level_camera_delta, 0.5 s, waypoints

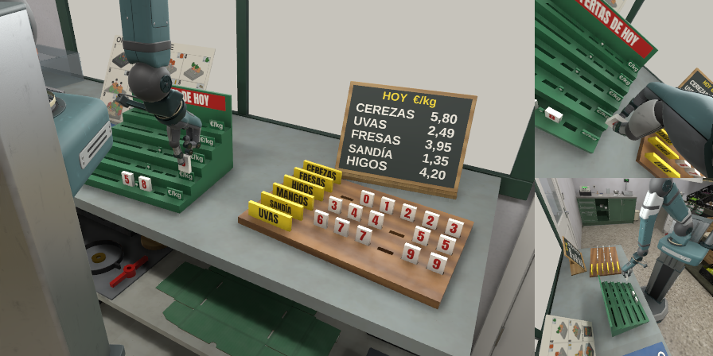R -181 436 856, -9 100 1, 52 4 85, 0, tips 15 36 124, 16 57 125, 6 44 67. Base. Camera 567, 1 49 87, 100 -2 0

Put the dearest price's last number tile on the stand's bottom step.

R430542504505491506500t500505499i500495499m500500500 B500500500
